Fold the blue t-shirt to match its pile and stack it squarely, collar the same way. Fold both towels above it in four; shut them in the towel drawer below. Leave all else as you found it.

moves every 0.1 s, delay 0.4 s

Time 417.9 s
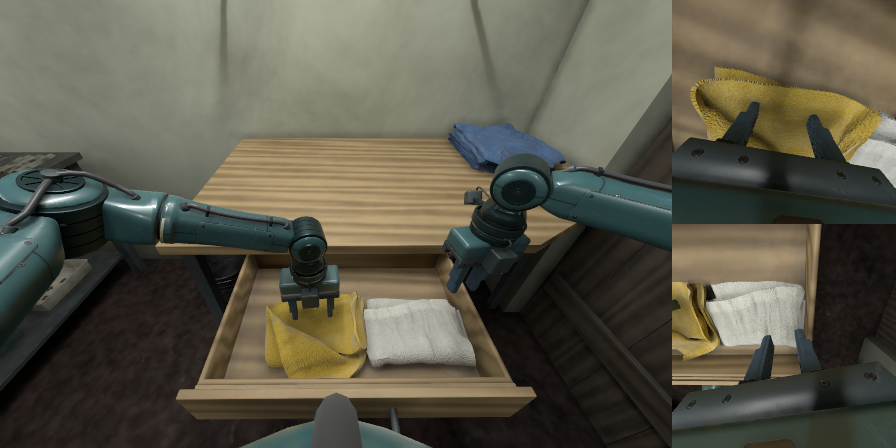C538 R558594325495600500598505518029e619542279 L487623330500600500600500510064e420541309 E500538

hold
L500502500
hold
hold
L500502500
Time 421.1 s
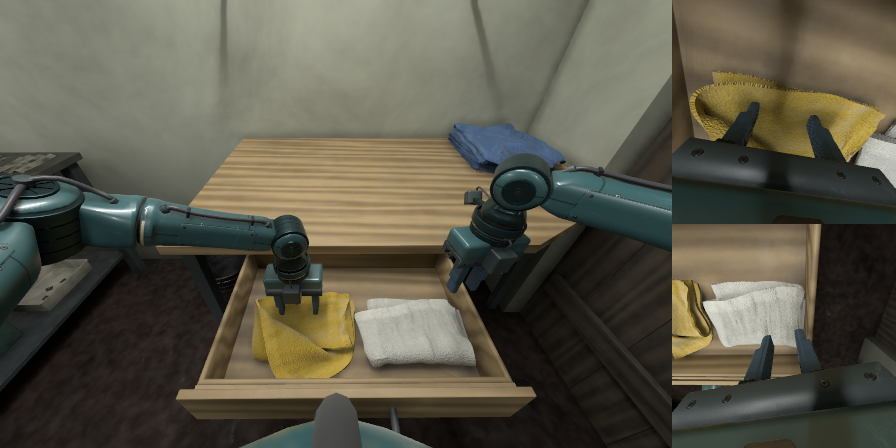C538 R558594325495600500598505518029e619542279 L479624333500600500600500500064e414541307 E500538

hold
hold
L499493499
L499485499
L499480498
L500480497500499500492
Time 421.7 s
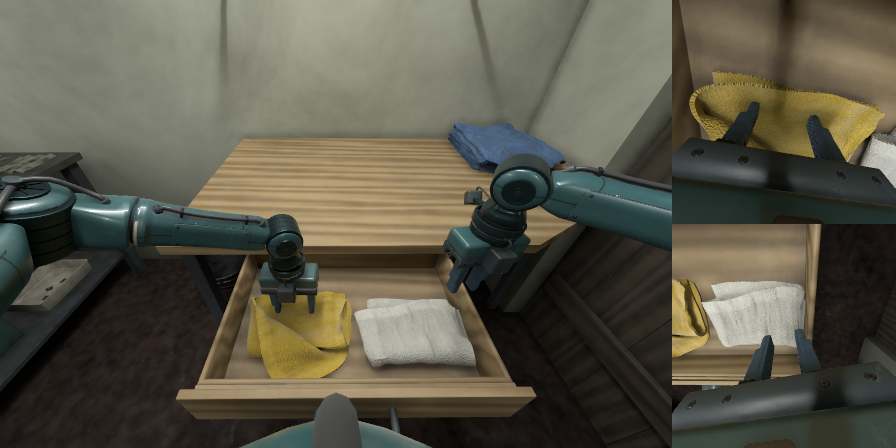C538 R557594325495600500598505518029e619542279 L477624334501600500600499498064e412541306 E500538

L498484488500494501500
L497488479500489501489
L497490474500487500500e491491495
L497490474500486500492e489489494
L496491473499486500500
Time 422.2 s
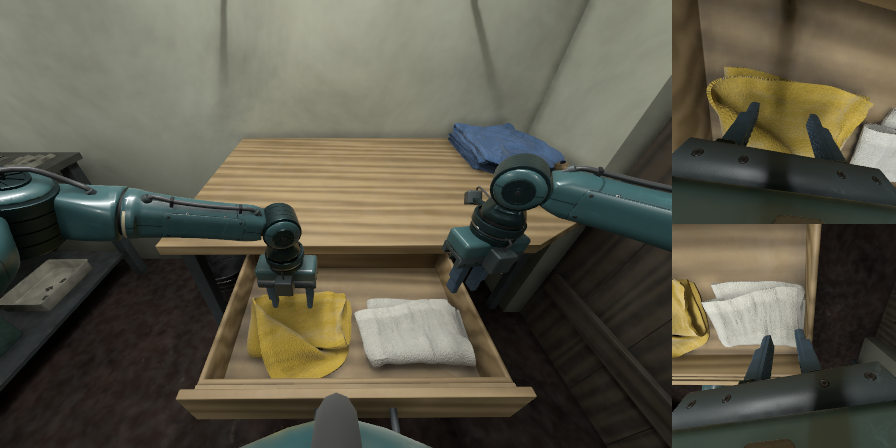C538 R558594325495600500598505518029e619542279 L476617333500600500600500498059e411538305 E500538

L495491473499486500492
L496491474500486500500
L497491476500486501500
L498495484
L499498494499497500500
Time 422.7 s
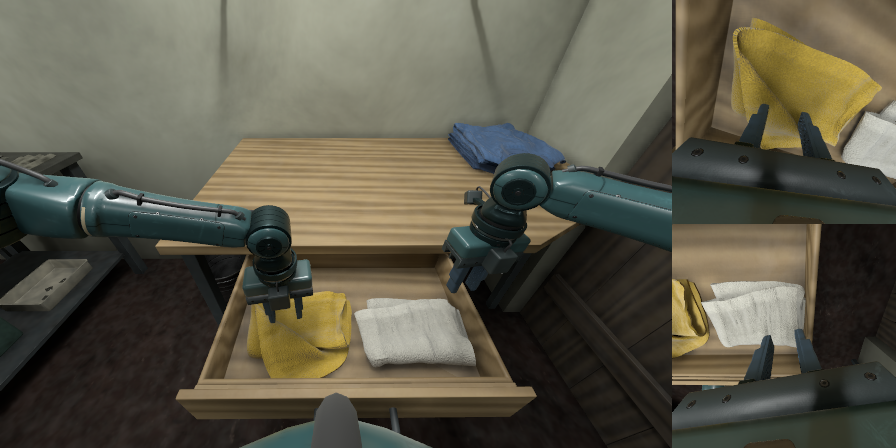C538 R558594325495600500598505518029e619542279 L474611320500600500598500521040e405533302 E500538

hold
hold
L500505490500503499500
L499509480501506498500
L498511475501507497500e493504496
